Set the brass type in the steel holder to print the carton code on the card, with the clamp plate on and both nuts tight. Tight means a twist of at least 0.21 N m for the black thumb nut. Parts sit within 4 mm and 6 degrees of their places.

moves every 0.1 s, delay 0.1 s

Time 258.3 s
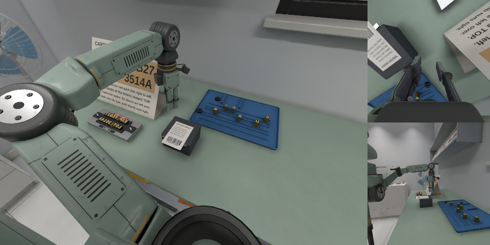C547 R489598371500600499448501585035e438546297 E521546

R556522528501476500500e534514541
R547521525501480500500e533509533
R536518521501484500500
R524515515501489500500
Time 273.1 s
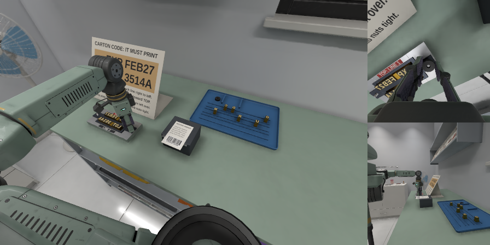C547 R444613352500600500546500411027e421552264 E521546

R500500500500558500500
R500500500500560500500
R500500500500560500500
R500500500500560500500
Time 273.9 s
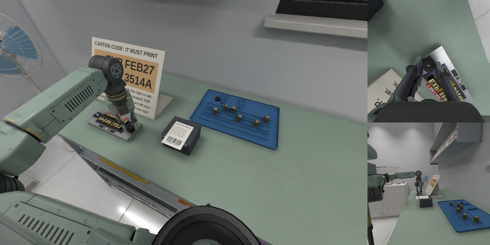C547 R444613352500600500408500461027e419561266 E521546

R500500500500561500500
R500500500500561500500
R500500500500560500500
R500500500500561500500
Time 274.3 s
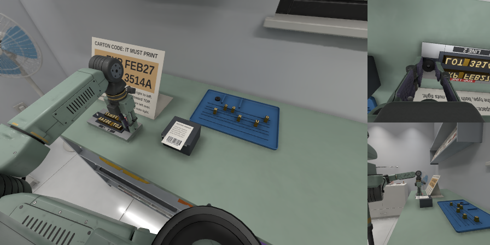C547 R444613352500600500411500545027e419565266 E521546

R500500500500561500500e500500500
R500500500500561500500e500496498
R500500500500562500500
R500500500500560500500
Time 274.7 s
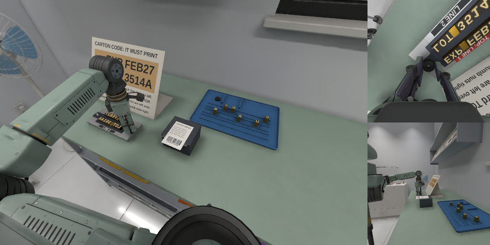C547 R444614353500600500478500597027e419566267 E521546

R500500500500560500500
R500500500500560500500e500497498
R500500500500560500500e501491498
R500500500500560500500
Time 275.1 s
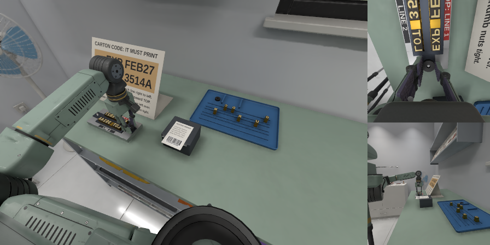C547 R444614353500600500560500580027e418567267 E521546

R500500500500556500500
R500500500500545500500
R500500500500529500500
R500500500500514500500
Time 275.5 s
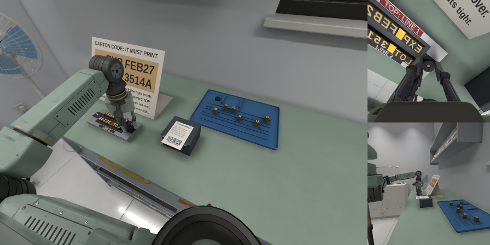C547 R444613352500600500599500516027e418567267 E521546

hold
hold
R500500500500500500510
R500500500500500500507
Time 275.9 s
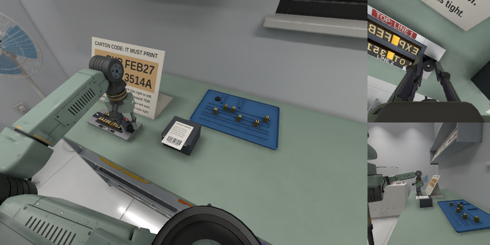C547 R444613352500600500600500503027e418568267 E521546

hold
hold
R500499500
R500496500
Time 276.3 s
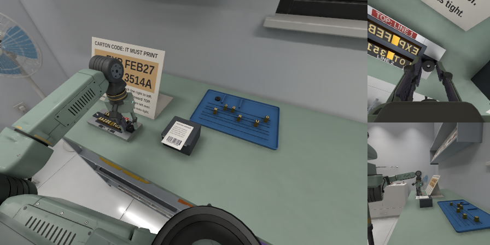C547 R444613352500600500600500503035e418568267 E521546

R500493500500497500500
R500494500500486500500
R500497500500473500500
R500500500500458500500
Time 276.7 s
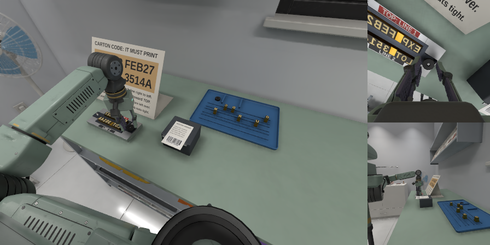C547 R444611352500600500599500516035e419566267 E521546

R500500500500446500500
R500500500500441500500
R500500500500439500500
R500500500500440500500
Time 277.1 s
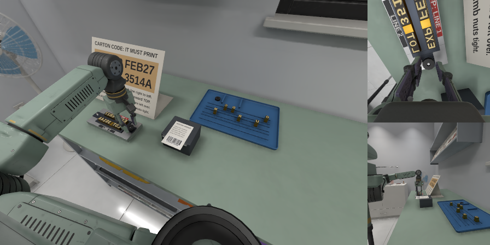C547 R444611352500600500560500580035e419563266 E521546

R500500500500440500500
R500500500501439500500
R499500500501438500500
R500500500500440499500
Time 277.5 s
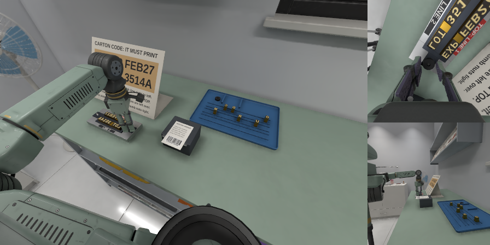C547 R444611352500600500477500597035e420559266 E521546

R500500500500440499500
R500500500500440500500
R500499500500439500500
R500500500500438500500
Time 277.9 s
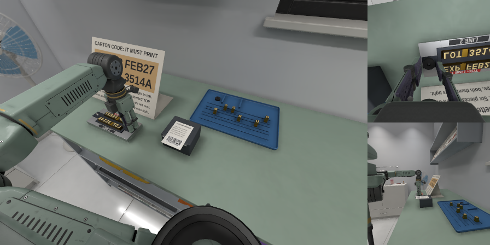C547 R444611352500600500411500545035e421553265 E521546

R500500500500439500500e501495498
R500500500500439500500
R500500500500439500500e500498499
R500500500500438500500e499503500
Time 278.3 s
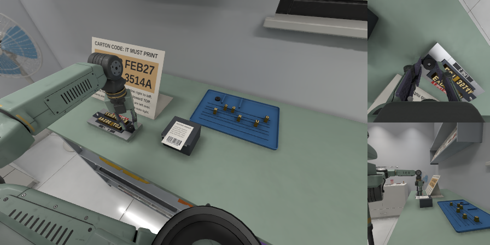C547 R444611353500600500408500461035e422550265 E521546

R500500500500439500500
R500500500500440500500e501497499
R500499500500440500500e499502500
R500500500500439499500
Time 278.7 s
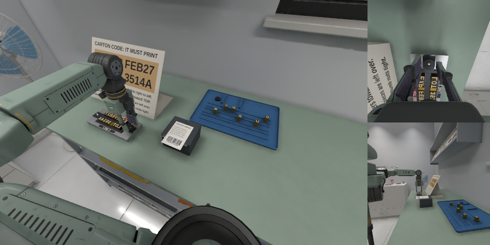C547 R444611353500600500470500405035e422549265 E521546

R500500500500440500500e499503500
R500500499500451500500
R500501500500462500500e500501500
R499504500500479500500
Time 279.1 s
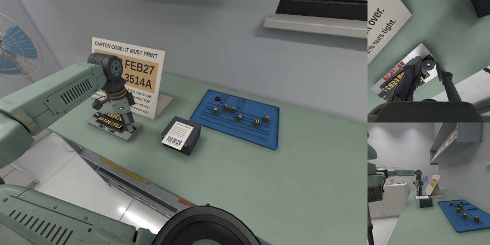C547 R444611352500600500545500411035e422550264 E521546

R500507500500492500484
R500506500
hold
hold
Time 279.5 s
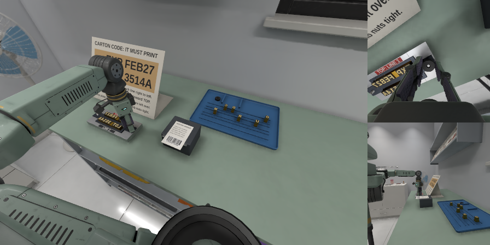C547 R444613352500600500556500417028e422550264 E521546

hold
hold
R500501501500502500500
R500501501500513500500
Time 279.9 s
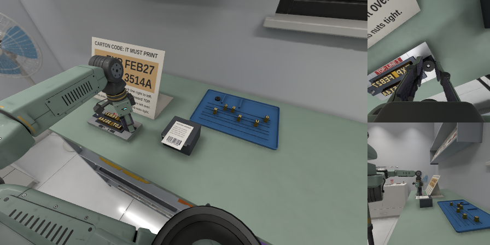C547 R444613352500600500556500417027e422550264 E521546

R500501500500528500500
R500501500500544500500
R500501500500555500500
R500501500500561500500
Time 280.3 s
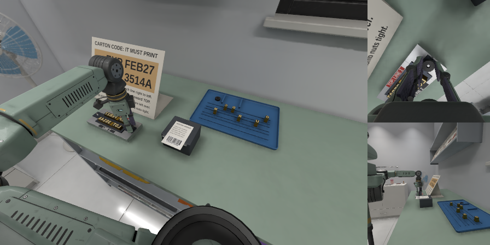C547 R444613352500600500515500401027e421552265 E521546

R500501500500562500500
R500501500500560500500
R500501500500561500500
R500501500500562500500
